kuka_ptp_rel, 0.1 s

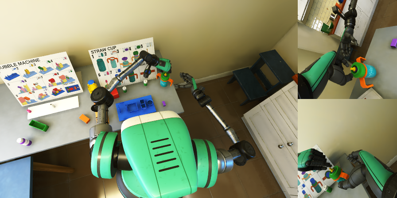R joints 35 59 -36 112 45 -15 98, 594 -139 923, 32 92 -24, 94 -33 -1, 81, tips 15 -1 124, 21 95 125, 4 95 125, -13 95 122, -27 93 108. L joints 93 20 -70 68 99 -64 -62, 631 -40 952, 33 -11 -94, 15 99 -7, 13, tips 15 -27 124, 15 -67 125, 6 -43 71, -10 -41 63, -21 -39 58. Torso joints 187. Base. Camera -17 16 1849, 44 3 -90, 8 -100 0

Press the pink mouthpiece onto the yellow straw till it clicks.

R: PTP_REL {A1 -0.01, A2 -0.01, A3 0.04, A4 0.04, A5 -0.03, A6 -0.05, A7 0.02}
R: GRIP(81.7)
L: PTP_REL {A1 0.38, A2 3.90, A3 0.15, A4 4.68, A5 -0.68, A6 0.23, A7 3.56}
L: GRIP(15.3)
L: SET_little({little_x -0.5, little_y 0.2, little_z 1.6})
